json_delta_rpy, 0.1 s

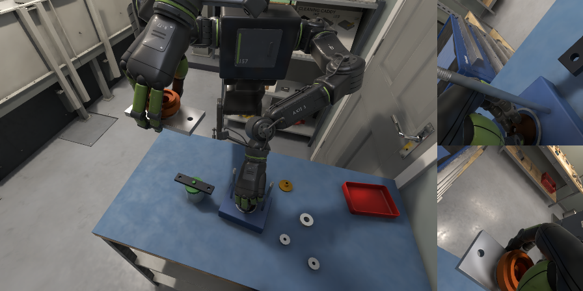R 620 -242 409, -7 -15 -99, 92 -39 -1, 53, tips 15 12 124, 24 80 125, 6 80 125, -10 43 56, -22 42 51. L 607 -57 68, 7 18 -98, -92 39 0, 9, tips 15 -32 124, 24 -58 125, 6 -55 125, -10 -42 57, -22 -41 52. Base. Camera 908 -154 639, -67 2 -74, 0 100 2

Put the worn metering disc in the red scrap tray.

{"right": {"position": {"x": 0.4, "y": -0.2, "z": -0.2}, "grip": 0.40}, "left": {"position": {"x": -4.1, "y": 1.5, "z": 10.0}, "grip": 0.00, "little": {"little_x": 0.7, "little_y": 0.2, "little_z": 1.2}}}
